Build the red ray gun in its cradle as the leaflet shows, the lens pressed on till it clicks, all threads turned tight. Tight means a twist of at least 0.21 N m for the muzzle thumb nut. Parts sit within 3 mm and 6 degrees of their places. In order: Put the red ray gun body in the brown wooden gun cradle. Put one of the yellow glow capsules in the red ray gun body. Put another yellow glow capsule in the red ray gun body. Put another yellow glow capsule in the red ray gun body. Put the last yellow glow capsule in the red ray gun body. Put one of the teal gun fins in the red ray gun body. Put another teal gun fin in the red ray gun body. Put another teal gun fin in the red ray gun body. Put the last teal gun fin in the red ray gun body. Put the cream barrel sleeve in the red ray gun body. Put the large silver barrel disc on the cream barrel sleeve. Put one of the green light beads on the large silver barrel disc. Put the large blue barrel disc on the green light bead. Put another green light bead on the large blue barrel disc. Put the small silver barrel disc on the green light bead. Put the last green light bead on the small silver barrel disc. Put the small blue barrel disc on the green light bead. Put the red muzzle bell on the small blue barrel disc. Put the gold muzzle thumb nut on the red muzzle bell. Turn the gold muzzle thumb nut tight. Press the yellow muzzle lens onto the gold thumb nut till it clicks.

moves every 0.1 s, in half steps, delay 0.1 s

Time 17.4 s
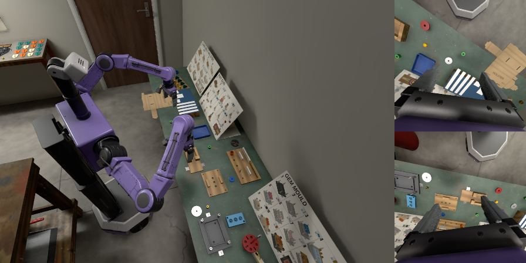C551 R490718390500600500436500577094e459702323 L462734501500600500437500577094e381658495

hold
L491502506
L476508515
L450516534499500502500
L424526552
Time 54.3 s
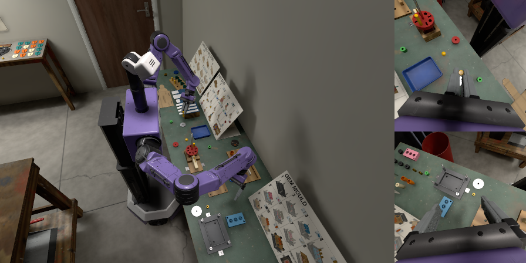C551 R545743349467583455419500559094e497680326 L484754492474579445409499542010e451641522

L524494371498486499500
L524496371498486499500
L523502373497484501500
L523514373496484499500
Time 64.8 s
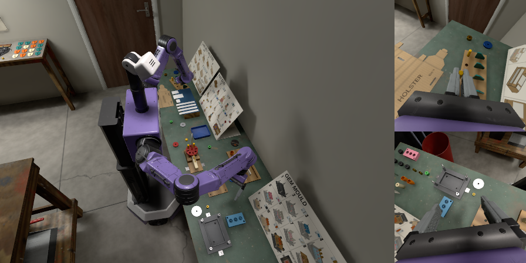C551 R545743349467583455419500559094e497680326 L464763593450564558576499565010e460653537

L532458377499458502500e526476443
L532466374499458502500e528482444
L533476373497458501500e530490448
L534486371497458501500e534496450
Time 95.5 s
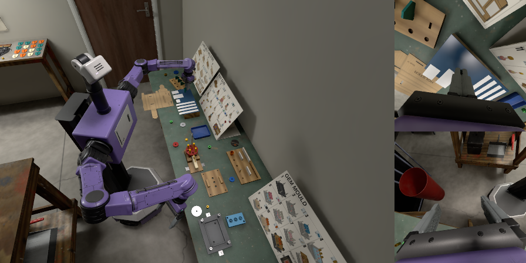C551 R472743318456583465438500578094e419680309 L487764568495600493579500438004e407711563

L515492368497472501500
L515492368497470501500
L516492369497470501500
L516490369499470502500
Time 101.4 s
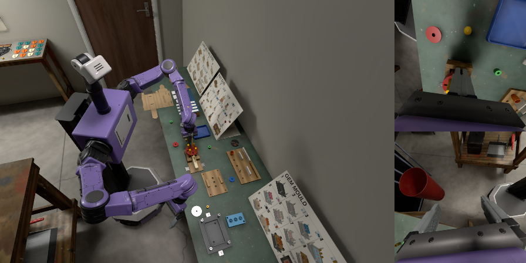C551 R472743318456583465438500578094e419680309 L496772444504599491595500531004e462682518

L500500500500500500509
hold
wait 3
L498492503
L497482505
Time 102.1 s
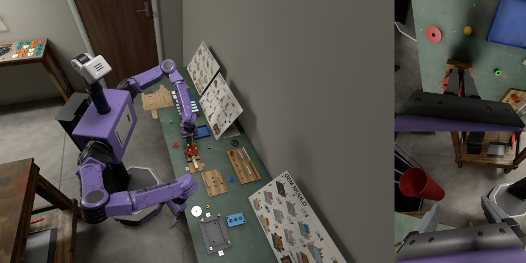C551 R472743318456583465438500578094e419680309 L496772444504599491595500531013e462682518

L496468509e489492517
L498458511
L498460511
L497470508
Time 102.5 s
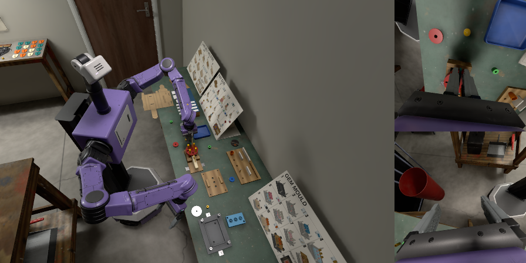C551 R472743318456583465438500578094e419680309 L496767445504599490595500532013e460680521

hold
L499494502
hold
hold
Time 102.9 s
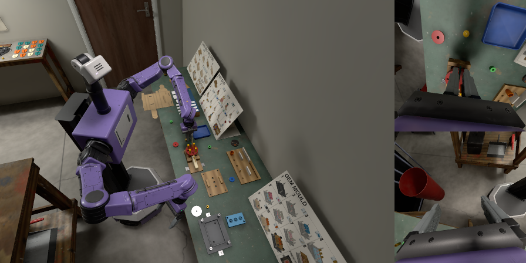C551 R472743318456583465438500578094e419680309 L496763446504599490595500531013e459679522

hold
Le503516509
Le507540519
Le509564526
Le509574526
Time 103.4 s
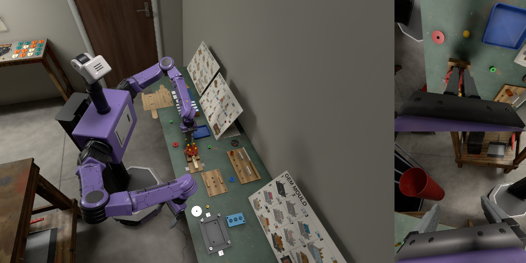C551 R472743318456583465438500578094e419680309 L495763446503599491595500531013e460685525

Le508574520
Le506576516
Le504578512
Le502578511
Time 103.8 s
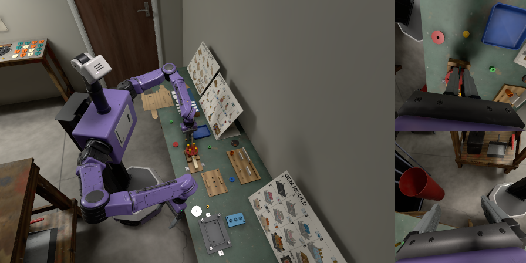C551 R472743318456583465438500578094e419680309 L496763446503599491595500531013e461695528

Le501564503
hold
hold
hold
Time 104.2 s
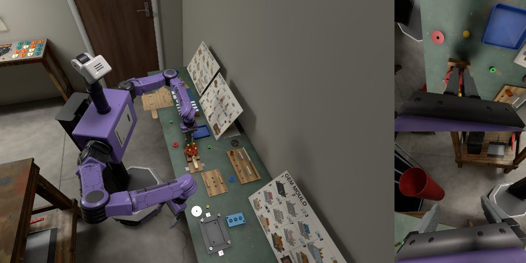C551 R472743319456583465438500578094e419680309 L496763446503599490595500531013e461707529

hold
L498502518500494500509
L496502538500484500500
L492502572500470500500
L488500600502460501500e443496570
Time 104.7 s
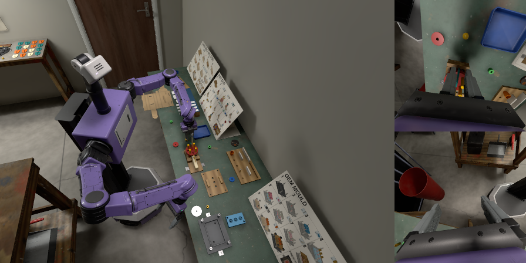C551 R472743318456583465438500578094e419680309 L495763449504599491594500535022e460706531

L485502618503452502500e429498580
L484504624502450504500e421500577
L485504625502448504500e416498571
L484502627503448502500e410500565
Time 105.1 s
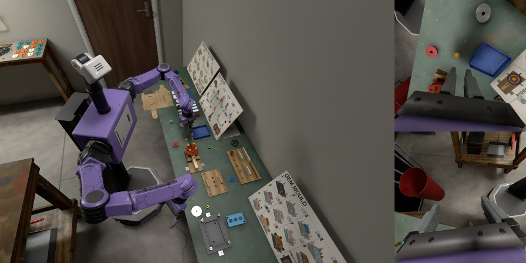C551 R472743319456583465438500578094e419680309 L493763469506600493580500560022e448706545

L484502627503448502500
L484504627502450504500
L484504627502448504500
L485504625502448504500
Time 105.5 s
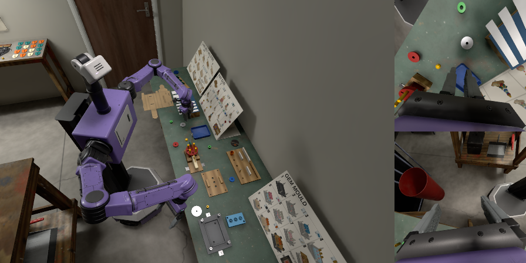C551 R472743318456583465438500578094e419680309 L491764492506600496556500583022e431706557

L485502625502448504500
L485502625502448504500
L483504626502448504500
L483504626502450504500
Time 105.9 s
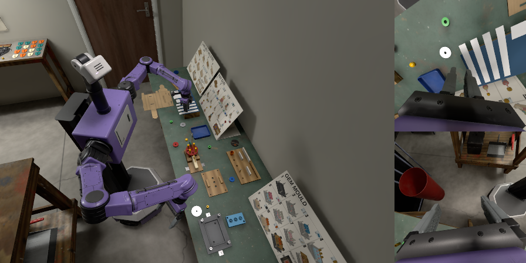C551 R472743318456583465438500578094e419680309 L488764516505600498525500597022e415706562

L485502625501450503500
L485502625501450503500
L484504624501448503500
L484504624501448503500
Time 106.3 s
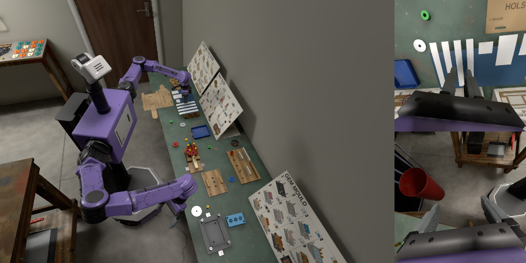C551 R472743318456583465438500578094e419680309 L485765539503600500493501600022e403707564

L485502623501448503500
L485502623501452503500
L485506623501458503500e492496502
L485512623501466503500e500496500
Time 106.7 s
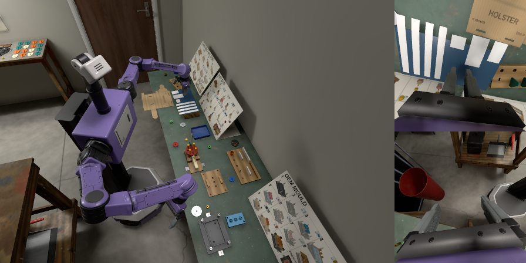C551 R472743318456583465438500578094e419680309 L483766562501600500461501592022e398707564

L485518623502480501500e507496500
L486522621500490500500
L486524621
L486526621
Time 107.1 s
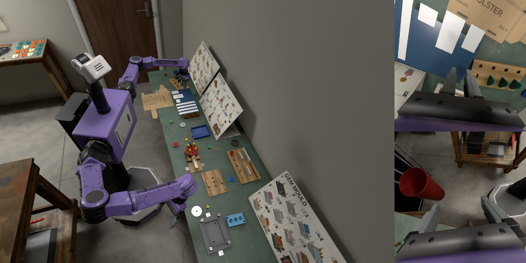C551 R472743318456583465438500578094e419680309 L480769585500600499446501584022e399707564

L487526619
L489524613
L490520590
L494514563
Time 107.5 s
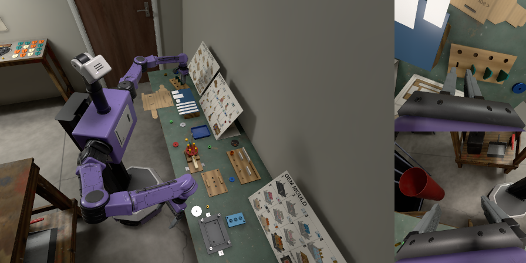C551 R472743319456583465438500578094e419680309 L477773607500600498446501584022e407707563

L498506532
L501502513
hold
L503500499503500499500
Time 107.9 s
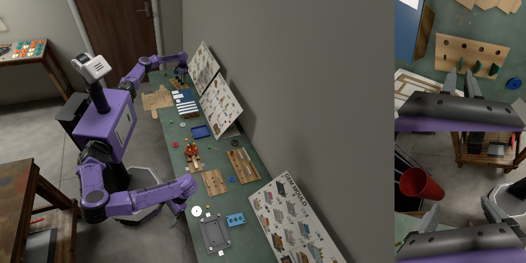C551 R472743319456583465438500578094e419680309 L476775616500600499446501584022e413707562

hold
hold
hold
L500512500
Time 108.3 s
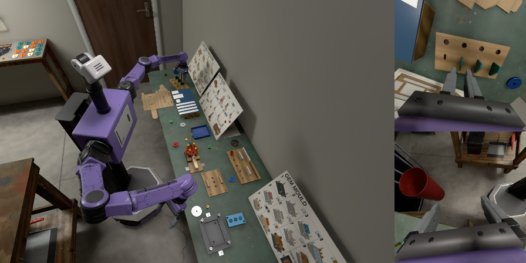C551 R472743318456583465438500578094e419680309 L477775616500600500446500584022e413707563

L500522500
L500530500499498502500
L500528500
L500522500
